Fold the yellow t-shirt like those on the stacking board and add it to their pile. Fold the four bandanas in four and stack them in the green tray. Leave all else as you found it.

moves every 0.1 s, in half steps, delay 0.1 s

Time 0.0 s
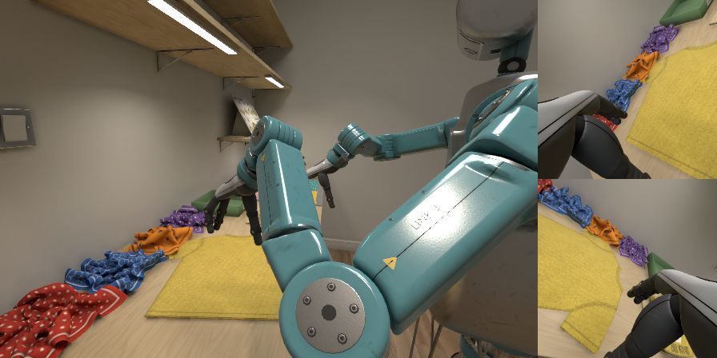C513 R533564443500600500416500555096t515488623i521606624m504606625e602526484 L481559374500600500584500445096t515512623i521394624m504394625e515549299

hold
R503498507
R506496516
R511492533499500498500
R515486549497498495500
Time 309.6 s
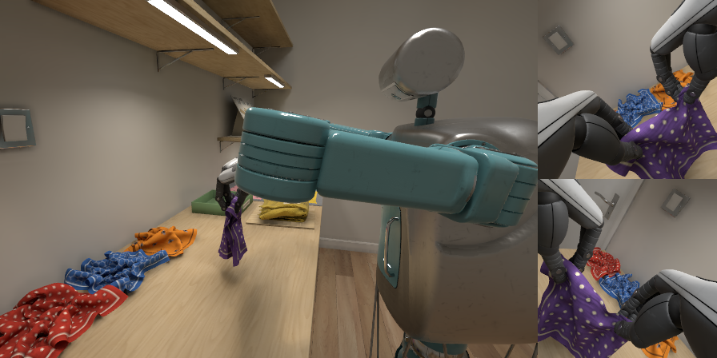C513 R474557430493598482403489478001t516542623i520556625m504559625e543512505 L476556404490597521599512492000t515462626i520447626m505448626e502511318

R510482502500524510500 L482484500500524508500
R510486500499522506500 L484486500500520508500
R508488500499518504500 L486490499501518506500
R504492499499514504500 L490494500499514504500
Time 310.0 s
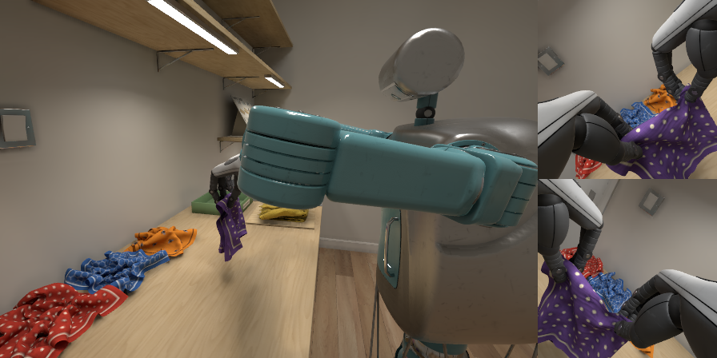C513 R475552431483597483402482497001t515542623i520556625m504559625e543510505 L472552404487597522594518473000t515462626i520447626m505448626e503511313

R502496499501510504500 L492496500500510502500
R502498499
hold
hold
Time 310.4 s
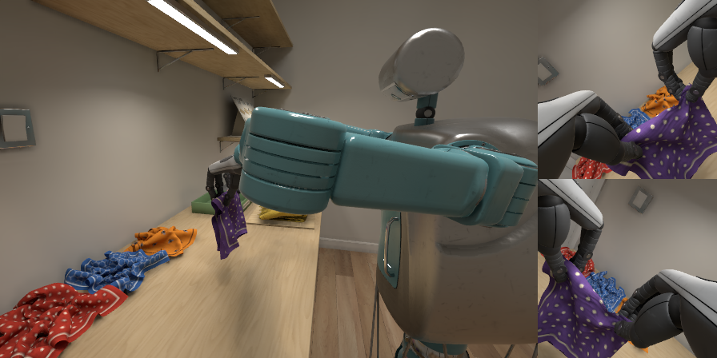C513 R476551431479597485402479504001t515542623i520556625m504559625e543509503 L470551404487597523592520465000t515462626i520447626m505448626e504511311

hold
hold
hold
R489498504500500502500 L489500504501500502500
R473494508499500504500 L476498507501500504500
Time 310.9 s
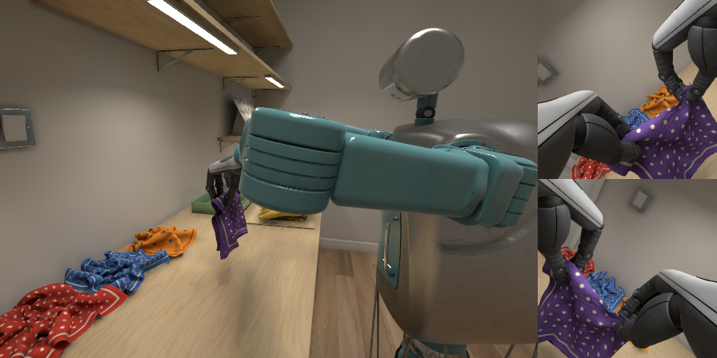C513 R476551431479597485402479504001t515542623i520556625m504559625e543509503 L470551404487597523592520465000t515462626i520447626m505448626e504511311

R456490512501500506500e496494493 L458494511501500506500
R443488515502500509500 L443492513502500509500
R437484516502500509500 L437492516502500511500
R436486518502500509500 L437492516502500511500e493502523
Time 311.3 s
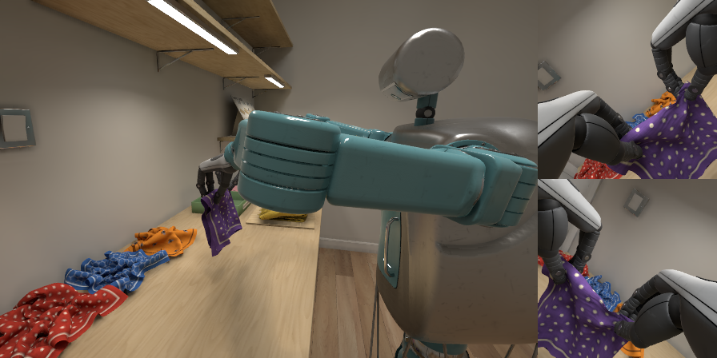C513 R468549433475596485403475504001t515542623i520556625m504559625e542509502 L462550406483596524591524466000t515462626i520447626m505448626e503512313

R436484518502500511500 L437490516502500511500e494496523
R439484516502500511500 L439490516502500511500
R452488513502500509500 L450492513502500509500
R467494511501500506500 L465498508503500507500
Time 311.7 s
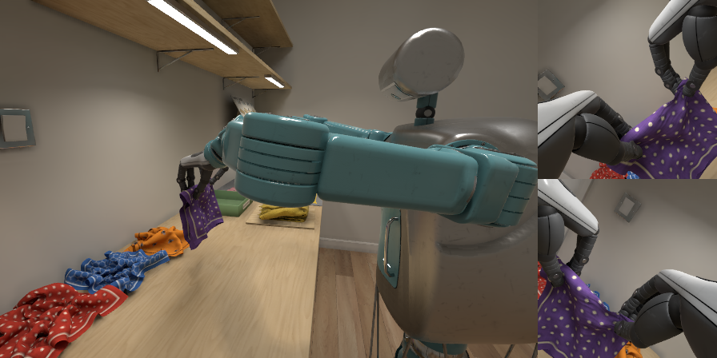C513 R456546436470594486405470503001t515542623i520556625m504559625e539509499 L450548409477594524589530466000t515462626i520447626m505448626e502512318

R483496504 L483498504
hold
R500498500
hold
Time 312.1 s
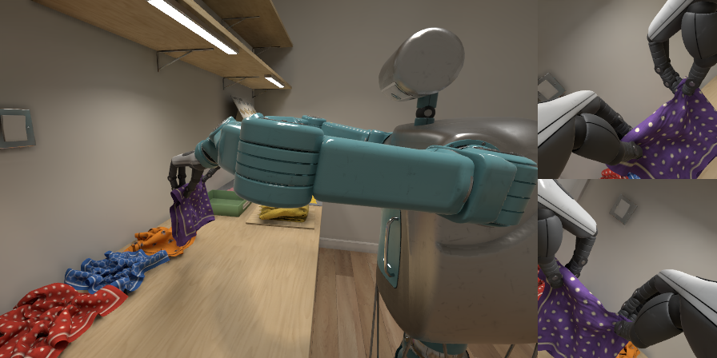C513 R449545438467593487406467503001t515542623i520556625m504559625e538510498 L444548411474593525588534466000t515462626i520447626m505448626e501513320

hold
hold
B500499500
B501494500
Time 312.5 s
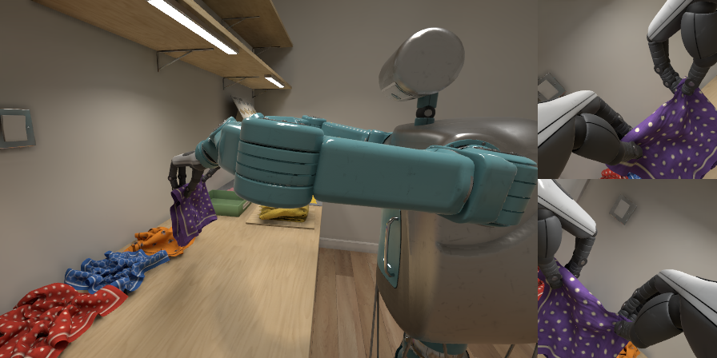C513 R449545438466593487406467503001t515542623i520556625m504559625e538510498 L444548411474593525588534466000t515462626i520447626m505448626e501513320

B502486500
B502478500
B503470500
B504463499
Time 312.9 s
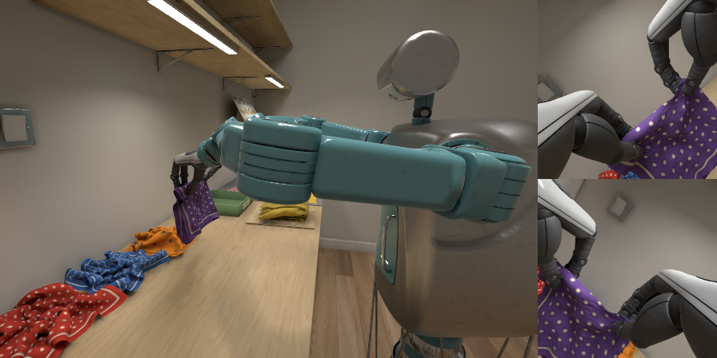C513 R450545443467593487406467503001t515542623i520556625m504559625e538510504 L444548416474593526588534466000t515462626i520447626m505448626e502513325

B505457499
B506451500
B506445500
B507441499
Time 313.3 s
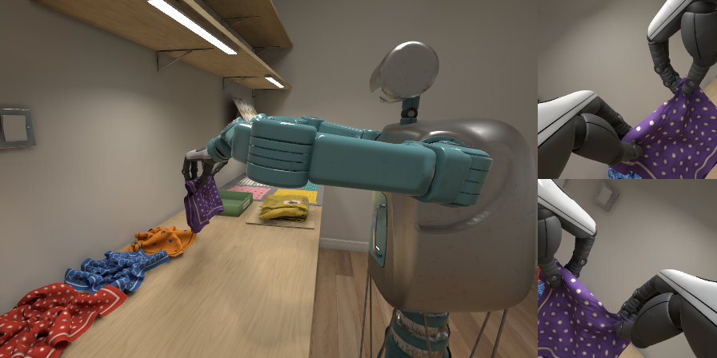C513 R451545462466593487406467503001t515542623i520556625m504559625e540510522 L446548435474593526588534466000t515462626i520447626m505448626e503513344

B507437499
B507434500
B508432500
B508431499
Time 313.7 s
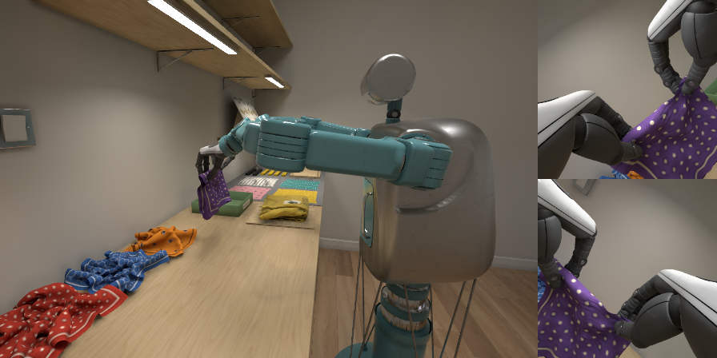C513 R454545490466593487406467504001t515542623i520556625m504559625e543510550 L448548463474593526588534466000t515462626i520447626m505448626e505513372

B508430499
B508430499
B508432499
B507434500
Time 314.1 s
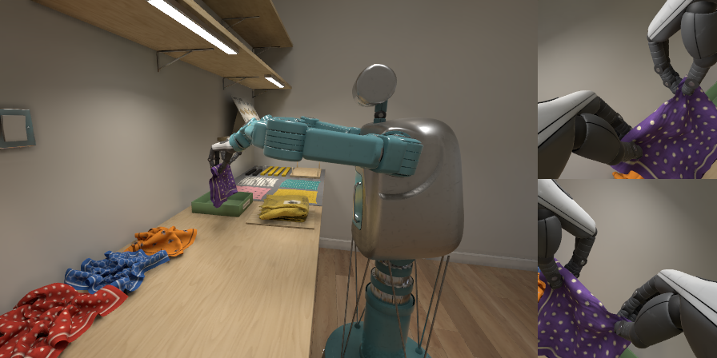C513 R457545521466593487406467504001t515542623i520556625m504559625e546510581 L451548494474593526588534466000t515462626i520447626m505448626e508513403

B507437500
B507440500
B506445499
B506450499
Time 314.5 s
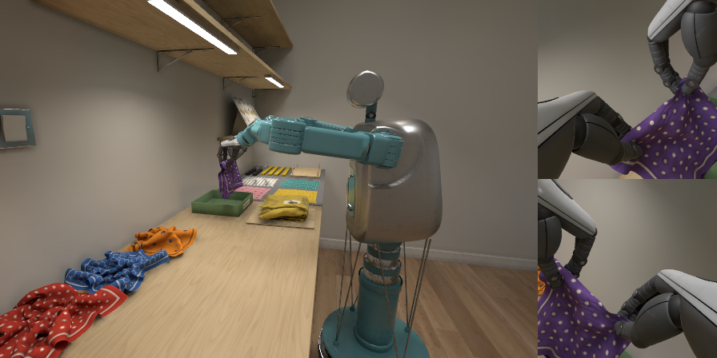C513 R460545549466593487406467504001t515542623i520556625m504559625e548510609 L454548523474593525587534466000t515462626i520447626m505448626e510513431

B505456499
B504463500
B503470500
B503477500
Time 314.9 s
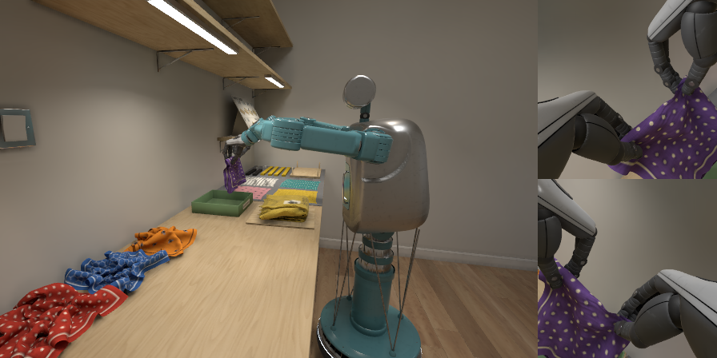C513 R461545570466593487406467504001t515542623i520556625m504559625e551510629 L456548543474593525587534465000t515462626i520447626m505448626e512513452

B502485500
B501492500
hold
hold
